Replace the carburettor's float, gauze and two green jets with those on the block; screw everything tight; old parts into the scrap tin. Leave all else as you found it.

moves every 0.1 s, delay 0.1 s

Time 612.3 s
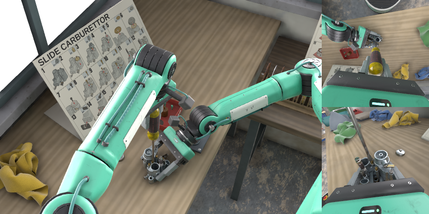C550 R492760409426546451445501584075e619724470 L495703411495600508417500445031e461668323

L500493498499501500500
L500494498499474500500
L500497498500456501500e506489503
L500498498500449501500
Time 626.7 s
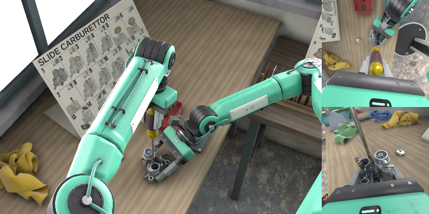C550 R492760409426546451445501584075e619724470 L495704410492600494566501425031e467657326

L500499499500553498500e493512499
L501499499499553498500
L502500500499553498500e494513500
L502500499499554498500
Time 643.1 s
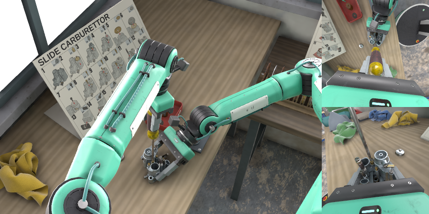C550 R492760409425546453447501585075e619724470 L495704410491600496552501414031e466658325

hold
hold
hold
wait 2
L499499499499497499500
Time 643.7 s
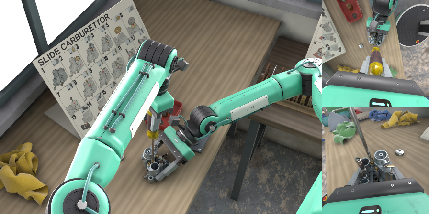C550 R492760409425546452446501584075e619724470 L495704410491600496553501415031e466658325

L498499500499494499500
L499498500499493499500
L500498499500494500500
L500498498500496500500
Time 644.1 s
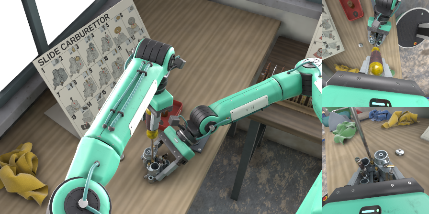C550 R492760409425546452446501584075e619724470 L494704410493600494559499420031e467658326

hold
hold
hold
R500499498500500500525 L501494498
L501488498
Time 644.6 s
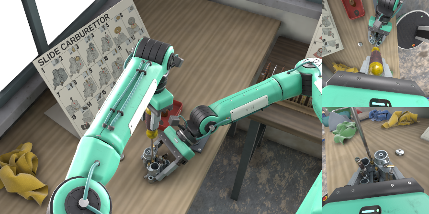C550 R492760409425546452446501584075e619724470 L494704410493600494561499421031e467658326

L500481499
R502497499 L499475497e505489499
R506487502 L497473488e501487490
R512474506 L493474476e494489480
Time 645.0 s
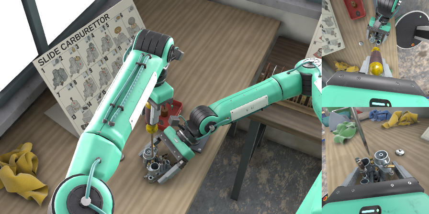C550 R492759410426546452446501584100e620723470 L494695409493600494561499421031e468653324

R515462508 L488481463e489486467
R515455508 L484488455e488483458
R511451505 L484492452e486490455
R507449504501500499500 L484492452e485498456
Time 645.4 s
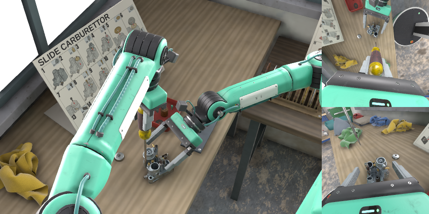C550 R498742414425546452446501584100e627714472 L488688394493600494561500421031e463647306

R509455508504498496500 L484492453e485502457
R514464513508495493500 L484492452e487504457
R519478518510493491500 L484492452e493497453
R521492520511493489500 L484492453e498493452
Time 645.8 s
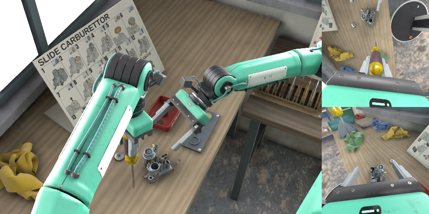C550 R503725418431555453443498582100e630705473 L481686373493600495561500421031e458647286

R522500522512493489500 L485492455e498498455
R522503523513493488500 L487493459e497505461
R522504523513493488500 L489494467e497506470
R522504523513493488500 L492495476e498505479
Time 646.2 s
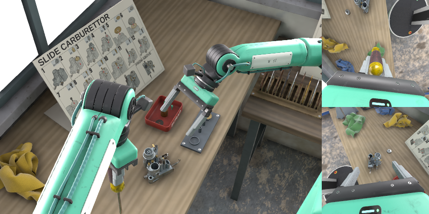C550 R513725428447574458434494575100e632700473 L475683355493600495561500421031e457648268

R523504524512493488500 L496497487e499503489
R523504524512493488500
R523503524513493488500 L501499499
R523503523513493488500
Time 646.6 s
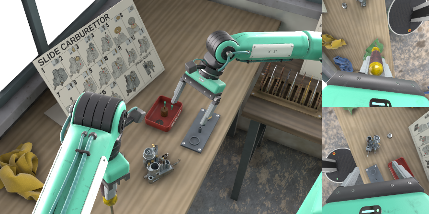C550 R522727439465588468425494566100e632696473 L473682351493600494561500421031e457648265

R522502524513493488500
R522502524513493488500
R522504524513493489500
R522508524513493489500
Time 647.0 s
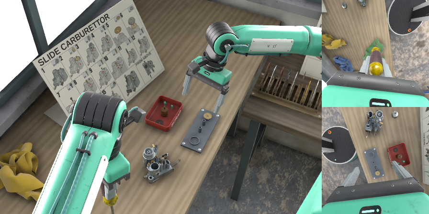C550 R532728450484597483417496556100e632694473 L473682350493600494561500421031e457648265

R521519522512493489500
R518531519510494490500e501503500
R511540511506497494500e502507500
R504542503
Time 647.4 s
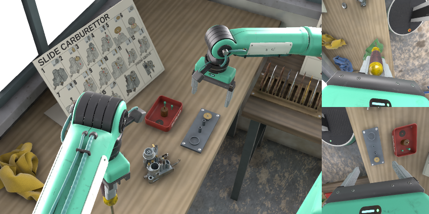C550 R540739459499600498412500548100e633695473 L473682351493600494561500421031e457648265

R501536499
R501526499501500500500
R501514499
hold
